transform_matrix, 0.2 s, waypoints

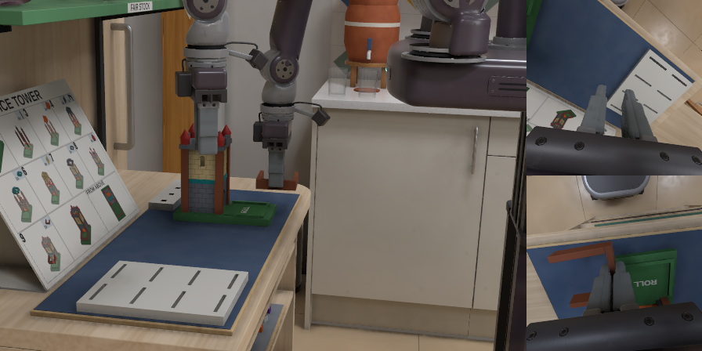R 358 -32 77, 0 -1 -100, -8 100 -1, 7. L 420 281 209, 0 0 -100, -42 91 0, 23. Base. Camera 112 1452 467, 18 -95 -25, -98 -19 2
right matrix: -0.997 -0.076 -0.004 0.358 -0.076 0.997 -0.007 -0.032 0.004 -0.007 -1.000 0.077; gripper: 0.007
left matrix: -0.907 -0.422 -0.005 0.420 -0.422 0.907 -0.003 0.281 0.005 0.000 -1.000 0.209; gripper: 0.023
base: 0.000 0.000 0.000

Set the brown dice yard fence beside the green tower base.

right matrix: -0.969 -0.248 -0.004 0.356 -0.248 0.969 -0.009 -0.029 0.006 -0.007 -1.000 0.077; gripper: 0.000
left matrix: -0.907 -0.422 -0.004 0.420 -0.422 0.907 -0.003 0.281 0.005 -0.001 -1.000 0.209
